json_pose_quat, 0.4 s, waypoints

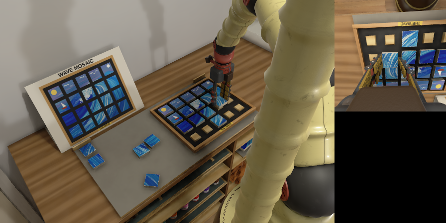R 662 -147 79, 1 -1 -100, -32 95 -1, 50. Base. Camera -160 341 940, 68 -20 -70, -33 -94 -5
{"arm": {"position": [0.662, -0.147, 0.079], "rotation": [0.002, -0.164, 0.986, -0.006], "gripper": 0.050}, "base": [0.000, 0.000, 0.000]}

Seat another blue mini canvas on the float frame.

{"arm": {"position": [0.663, -0.147, 0.061], "gripper": 0.046}}
